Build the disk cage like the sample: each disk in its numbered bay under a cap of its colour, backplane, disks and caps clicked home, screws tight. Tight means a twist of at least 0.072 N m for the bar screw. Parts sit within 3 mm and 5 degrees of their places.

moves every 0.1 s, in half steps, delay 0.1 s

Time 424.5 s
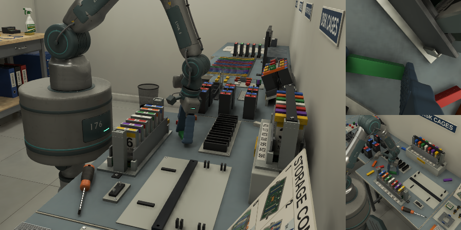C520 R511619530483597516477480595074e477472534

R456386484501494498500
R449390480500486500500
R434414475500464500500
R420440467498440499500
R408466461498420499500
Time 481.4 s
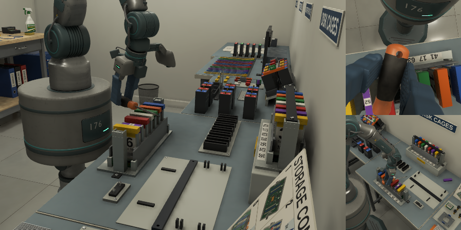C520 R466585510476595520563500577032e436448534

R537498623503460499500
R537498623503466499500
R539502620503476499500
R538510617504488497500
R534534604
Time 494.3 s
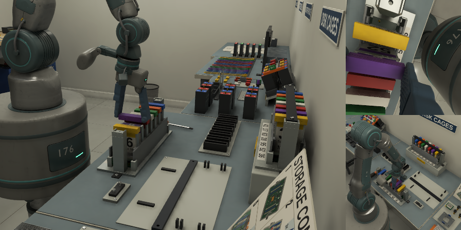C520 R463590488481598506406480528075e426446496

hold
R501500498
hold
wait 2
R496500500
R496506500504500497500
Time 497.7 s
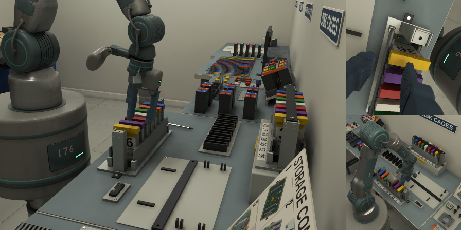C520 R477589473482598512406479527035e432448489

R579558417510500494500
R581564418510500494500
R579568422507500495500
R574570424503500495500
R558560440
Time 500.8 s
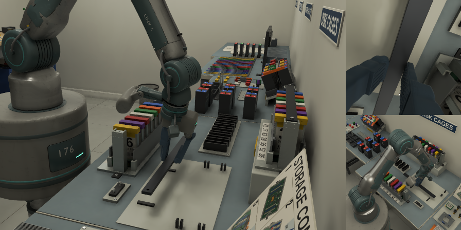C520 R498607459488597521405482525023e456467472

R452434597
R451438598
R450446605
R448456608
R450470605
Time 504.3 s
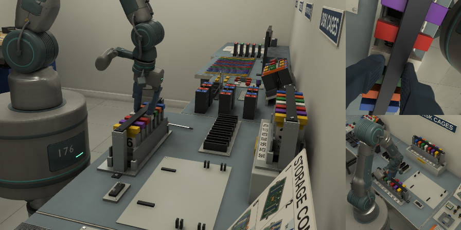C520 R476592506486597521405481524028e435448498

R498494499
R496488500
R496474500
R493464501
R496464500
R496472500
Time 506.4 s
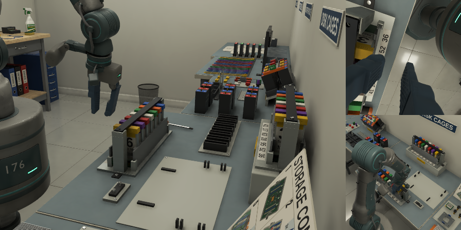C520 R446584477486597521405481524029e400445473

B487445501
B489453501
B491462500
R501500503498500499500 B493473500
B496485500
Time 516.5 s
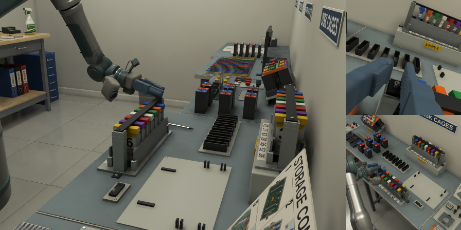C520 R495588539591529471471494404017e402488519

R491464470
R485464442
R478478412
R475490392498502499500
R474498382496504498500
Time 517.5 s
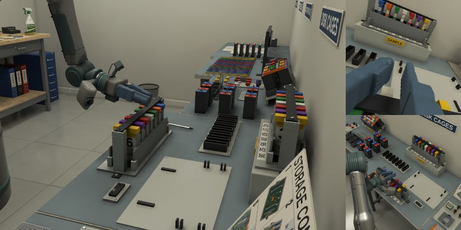C520 R485582495589525463464491407017e405475502

R471502379496514495500
R469500378499512497500
R469502378501512498500
R472508381504510500500
R472518386506510501500
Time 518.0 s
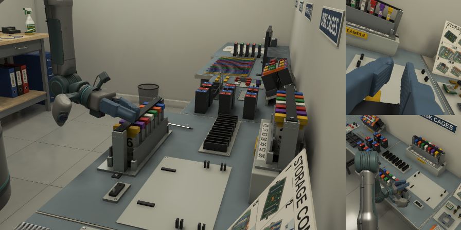C520 R477583461585521452453490412017e413475489

R474538394508508502500
R478564409508508502500
R481586424508506502500
R484596440508506502500
R486588457506504501500
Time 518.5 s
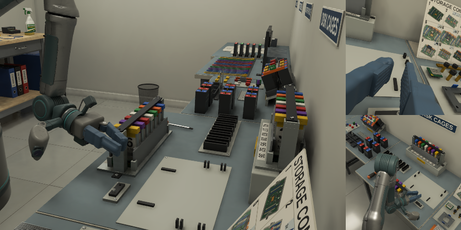C520 R471597435582526448448496415017e428486471

R491568475504502500500
R493540487
R496516495
hold
hold
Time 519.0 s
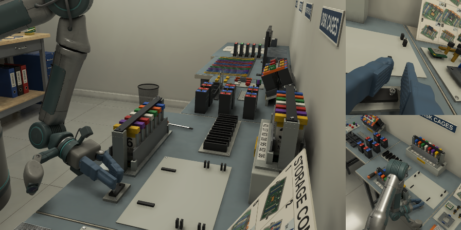C520 R469613428581528448446499416017e438502465

R500502500
R499510502501500503500
R501516503
R501518503
R499512502
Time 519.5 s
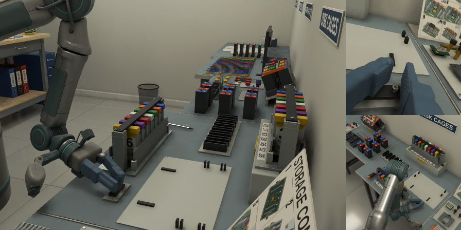C520 R470616429580529448446498416017e439504465

R497504501500500500492
hold
hold
hold
R498496499
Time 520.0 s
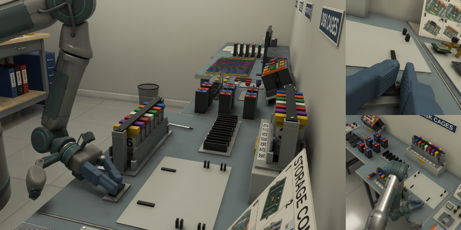C520 R470618429580529448446498416008e440506466

R498490499
R497480501
R496462503
R496444507
R496424525498500499500
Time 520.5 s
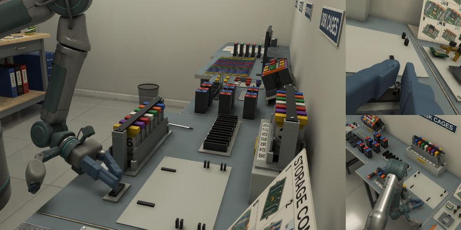C520 R470612429580529448446498416008e438502466

R497408548496500500500
R498400573496498498500
R497404591496498498500
R497424600500498500500
R497448600503496499500
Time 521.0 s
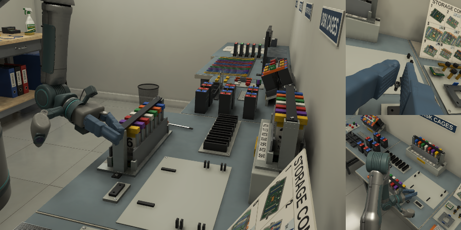C520 R470588447581528448447496415008e420477479

R498476573503496499500
R498494542503498499500
R501500516
hold
hold
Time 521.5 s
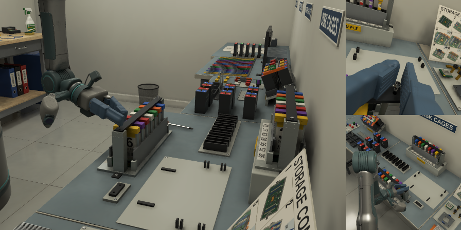C520 R470584462582529450448498414008e409471489

hold
R496500500504498500500
R494502499507498499500
R495506497505500498500
R496512498504500497500
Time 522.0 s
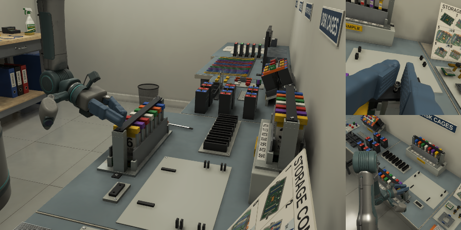C520 R470585461582530452449501414008e409471489

R497512501
R497508501
hold
hold
hold
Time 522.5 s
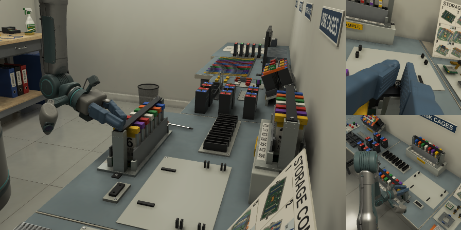C520 R470588461582530452449502414008e411473490

R498498499500500500508
hold
hold
hold
R496494500
R496488498
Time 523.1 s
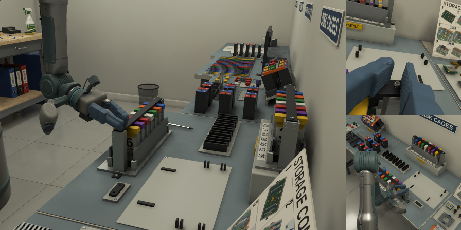C520 R470588461582530452449502414016e411473490

R496478507498500499500
R498466521497498496500
R503468551494494495528
R509480582491490491500
R513494604489490490500
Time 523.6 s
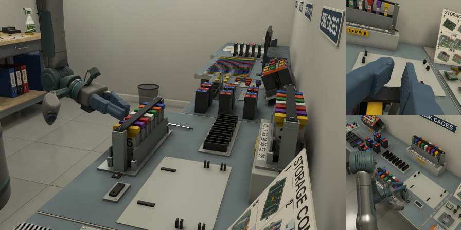C520 R471582469585526453452500412020e406470492

R515500614490488488500
R514504616490488488500
R514506616489490490500
R516506617491490491500
R514506616493490492500
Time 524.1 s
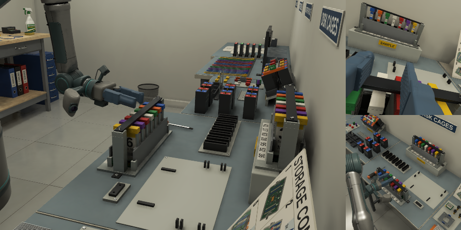C520 R476583500591513460460495409044e403480511

R514506616495490493500
R514506616496490495500
R513512613497492496500
R512524610499494497500
R511544603498494499500
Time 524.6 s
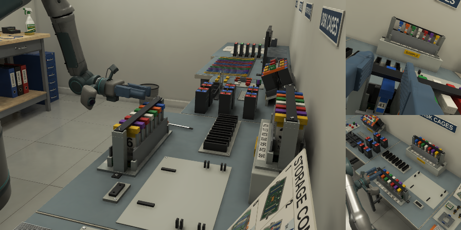C520 R480587532594507465466493406044e398492525

R511566591
R509580577
R507584565
R505572546
R502550526
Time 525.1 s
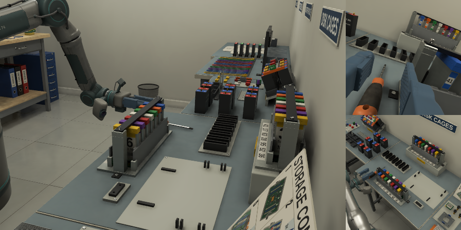C520 R483606554594506466467492406044e398515537

R502526510
R500510500
hold
hold
hold
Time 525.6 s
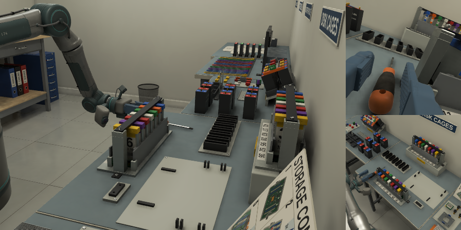C520 R484612556594507467468492406044e398523539

R499506497500498500500
R499516497500496500500
R499528497
R498532499497498501500
R499526502
R499512502500498500500
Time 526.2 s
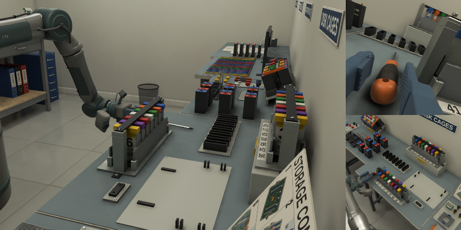C520 R484618556595507469470492405044e399528539

R499502502
R498498499500500500460
R498496499500500500460
R498496499500500500460
R498496499500500500461
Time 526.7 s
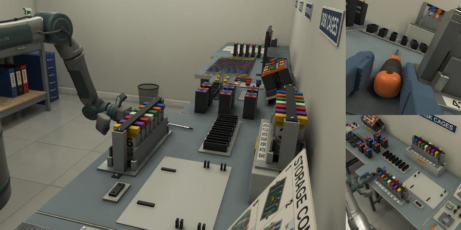C520 R484620556595507470470491405040e399530540

hold
hold
R496494498
R499482497
R500464496
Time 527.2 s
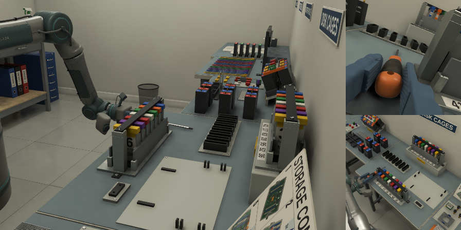C520 R484619556595507470470491405032e399529540

R506434489
R508406484
R511388479500504500500
R513384475496510503500
R511392470486524513500
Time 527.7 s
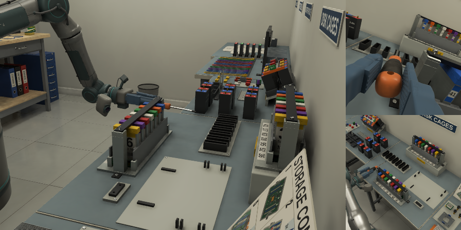C520 R486598553595508469469491405032e399512535

R510404469480540526500
R505414469477552544500
R503422468480556560500
R501426469490546571500
R501428471502534578500
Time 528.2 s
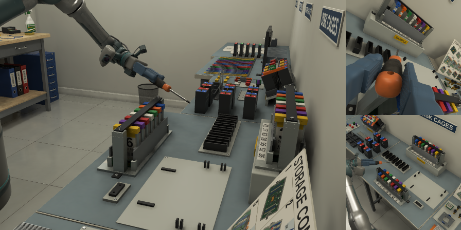C520 R489574545566531431445457428032e399497528

R501426476516520581500
R502430479530508581500
R505432482542492574500
R507434486552480565500
R506440488559468556500
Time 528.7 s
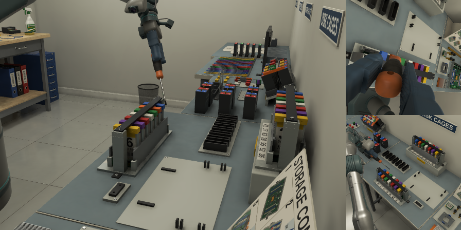C520 R491556540519580442479446419032e408490515

R509452491563460544500
R508466493560456527500
R506478497553460514500
R503492499537472508500
R501504498519484503500
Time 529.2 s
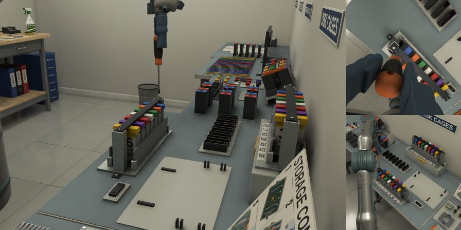C520 R493546538502600495524495403032e410474494

hold
hold
hold
hold
hold
hold
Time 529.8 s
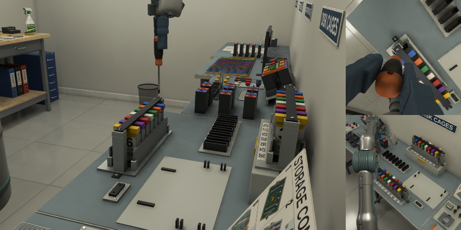C520 R494547538502600500528499404032e410473491

R496498500
hold
hold
R496498498
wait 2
R492500498502508501500
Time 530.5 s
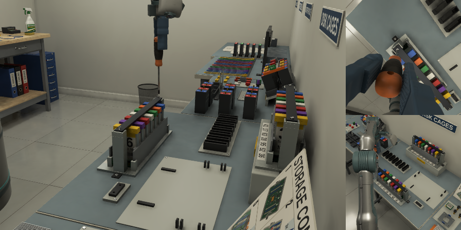C520 R494547538501600500528499404032e410473491

R488506498502520501500
R488510496500536500500
R490510497500552500500
R488506496501576503500
R487504495503596504500
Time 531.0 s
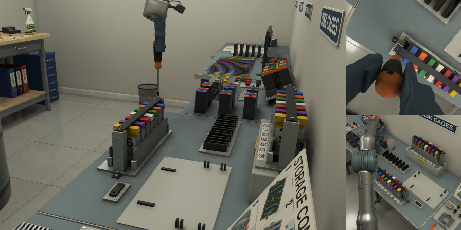C520 R492550537501600500495500400032e409471490

R484502496503606504500
R482502500504608502500
R482500504502608501500
R483500507502608501500
R485502510502610501500
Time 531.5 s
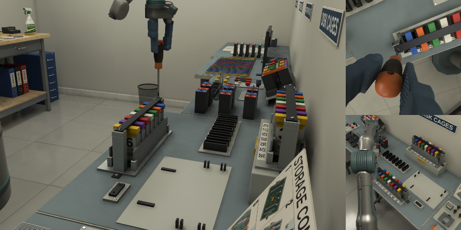C520 R488550537501600500413501451032e406469489

R486502513502610501500
R490502515500608500500
R494502515500608500500
R497502514503608499500
R500502513503608499500
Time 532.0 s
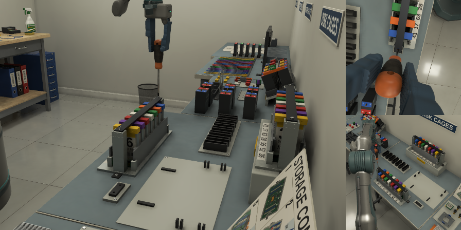C520 R486550541500600499413501550032e406469491

R504502513501608498500
R506502514500608500500
R508502511500610500500
R510502507499610497500
R512502504499608497500
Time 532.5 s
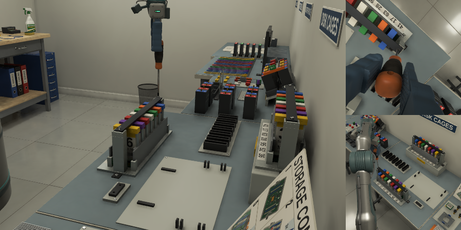C520 R489550545500600499498501600032e408473494

R513502500500608500500
R513502496500608500500
R512502495498608499500
R511502492498608499500
R510502489498608499500
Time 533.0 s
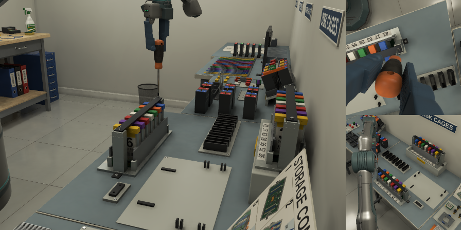C520 R493550545499600500584501554032e412477495

R507502486498610499500
R504502484499610502500
R500502482499608502500
R498502483497604501500
R494502486497586501500
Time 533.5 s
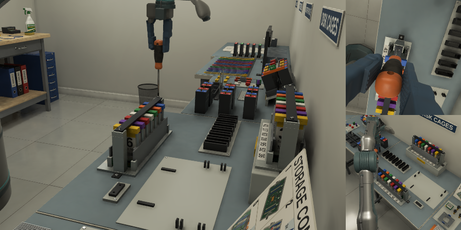C520 R495550541499600501589501455032e413477493

R494500490499558502500
R495494497500510500500
R497488505500464500500
R496486512500426500500
R495492513500404500500
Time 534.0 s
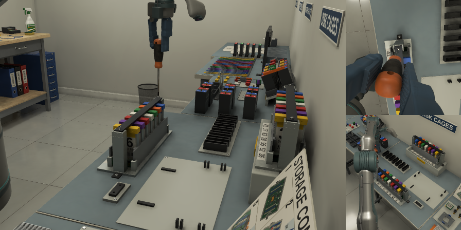C520 R495549541499600500582501443032e412476493

R493496514500396500500
R491496513501396498500
R487496511501396498500
R484496510501394498500
R483496507502394501500
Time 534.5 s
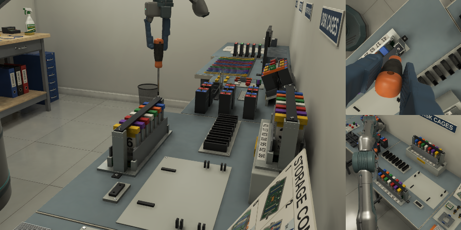C520 R494549544499600499593501537032e412478495

R480496503502394501500
R479498501500394500500
R480496499500394500500
R481496497500394500500
R481498492500394500500
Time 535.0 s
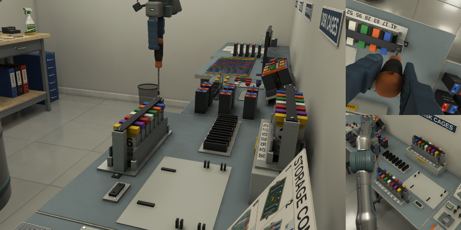C520 R489549545500600499518501598032e409474495

R483496489500394500500
R487494486500394500500
R490496484500394500500
R491498482500392500500
R493498483498392499500
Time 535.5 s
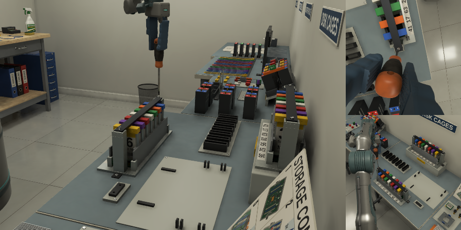C520 R487549542501600501426500568032e406469492

R498496483498394499500
R502494483498394499500
R506496485498394499500
R506498488498394499500
R507498490498398499500
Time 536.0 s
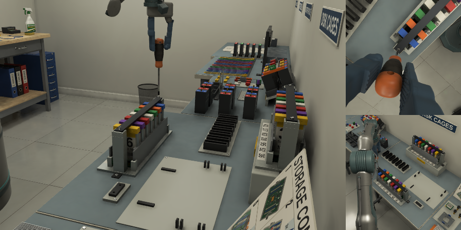C520 R488549538501600501404501474032e405468490

R508496493498416499500
R505496496500438500500
R502496496500468500500
R499496497501490498500
hold
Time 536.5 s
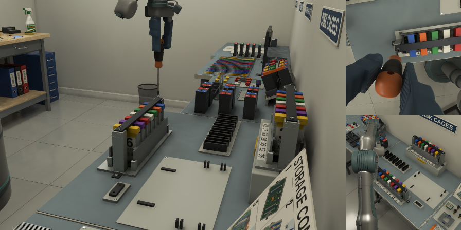C520 R490549537500600501434500425032e407470489

hold
R491506500500522500500
R487512502500548500500
R484506505500574500500
R484502510500594500500
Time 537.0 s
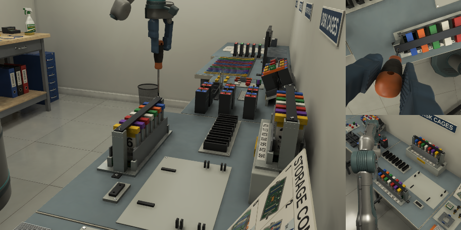C520 R488550537501600501418501443032e406469489

R486502513501606503500
R490502515501608503500
R493502514502606501500
R494502515502606501500
R497502514502608501500
